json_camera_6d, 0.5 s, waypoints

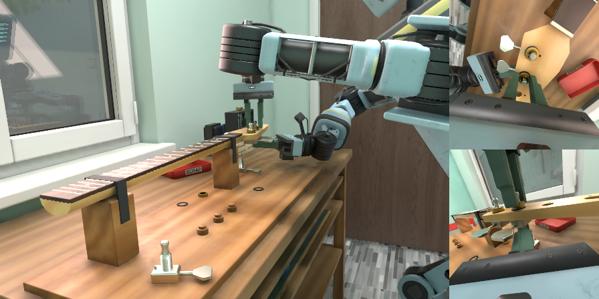R 95 -17 1051, -99 -3 -17, -16 -19 97, 0. L 87 -74 1038, 5 98 19, -97 0 24, 22. Base. Camera 286, -5 -98 -19
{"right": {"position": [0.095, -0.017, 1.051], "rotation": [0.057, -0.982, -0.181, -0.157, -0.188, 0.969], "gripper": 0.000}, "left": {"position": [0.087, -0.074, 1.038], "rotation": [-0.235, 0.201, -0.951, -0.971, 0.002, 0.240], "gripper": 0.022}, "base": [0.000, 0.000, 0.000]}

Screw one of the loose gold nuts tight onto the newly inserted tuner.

{"right": {"position": [0.095, -0.019, 1.050], "rotation": [0.070, -0.981, -0.179, -0.158, -0.188, 0.969], "gripper": 0.000}, "left": {"position": [0.088, -0.073, 1.038], "rotation": [-0.961, 0.099, -0.260, -0.274, -0.172, 0.946], "gripper": 0.000}, "base": [0.000, 0.000, 0.000]}
